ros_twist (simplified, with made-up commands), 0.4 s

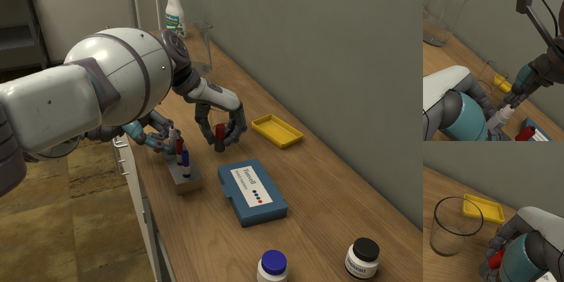R 868 163 56, 0 1 -100, 100 3 0, 17, tips 21 39 153, 34 77 155, 9 76 154. L 751 145 59, 78 -50 -38, -54 -84 1, 8, tips 22 -38 153, 23 -79 155, 9 -54 93. Base. Camera 797 -548 556, 6 81 -58, 100 -9 -2

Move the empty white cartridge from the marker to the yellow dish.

right_twist: {linear: {x: 0.001, y: 0.000, z: -0.037}, angular: {x: -0.01, y: 0.01, z: -0.04}}
right_gripper: {position: 0.002}
right_thumb: {thumb_x: -0.004, thumb_y: -0.011, thumb_z: 0.003}
right_index: {index_x: 0.001, index_y: 0.003, index_z: 0.001}
right_middle: {middle_x: 0.001, middle_y: 0.005, middle_z: 0.002}
left_twist: {linear: {x: 0.000, y: 0.000, z: 0.000}, angular: {x: 0.00, y: 0.00, z: 0.00}}
left_gripper: {position: 0.000}
left_thumb: {thumb_x: 0.008, thumb_y: -0.063, thumb_z: -0.026}
left_index: {index_x: 0.012, index_y: 0.061, index_z: -0.026}
left_middle: {middle_x: 0.001, middle_y: 0.003, middle_z: -0.011}
cmd_vel: {linear: {x: 0.000, y: 0.000}, angular: {z: 0.000}}
